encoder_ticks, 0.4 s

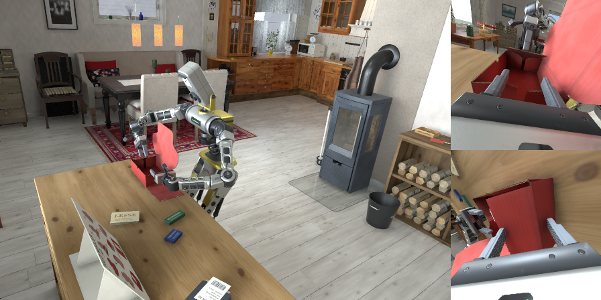R joints 60 50 -63 110 -84 69 51, 417 -94 920, 0 61 -79, 0 -79 -61, 85. L joints 27 50 -43 94 -36 60 -95, 410 104 917, 0 -100 -4, -100 0 0, 68. Torso joints 385. Base. Camera 1054 1671 1795, -53 -75 -40, -83 55 6
2735,2617,1329,3295,1092,2831,2631,85,2357,2613,1554,3115,1644,2735,965,68,385,0,0,2048

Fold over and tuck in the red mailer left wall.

2810,2538,1256,3284,984,2944,2744,74,2354,2614,1550,3108,1637,2738,961,69,385,0,0,2048
